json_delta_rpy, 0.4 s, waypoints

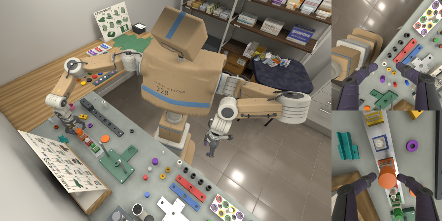R 347 -563 93, 0 1 -100, -81 59 1, 42, tips 0 -30 146, 0 29 146. L 286 244 301, 1 0 -100, 93 36 1, 37, tips 0 27 146, 0 -27 147. Base. Camera 697 133 1081, -58 -17 -80, -33 94 4

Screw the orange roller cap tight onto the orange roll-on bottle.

{"right": {"position": {"x": 0.3, "y": -0.1, "z": 0.3}, "rotation": {"roll": 0.1, "pitch": -0.4, "yaw": 55.9}, "grip": 0.33, "thumb": {"thumb_x": 0.0, "thumb_y": 0.2, "thumb_z": 0.0}, "index": {"index_x": 0.0, "index_y": 0.6, "index_z": -0.1}}, "left": {"position": {"x": 0.0, "y": 0.3, "z": 0.0}, "rotation": {"roll": 0.0, "pitch": 0.1, "yaw": 0.0}, "grip": 0.29, "thumb": {"thumb_x": 0.0, "thumb_y": -0.6, "thumb_z": -0.1}, "index": {"index_x": 0.0, "index_y": -0.1, "index_z": -0.1}}, "base": {"forward": 0.1, "left": 0.1, "turn_left": 0.0}}
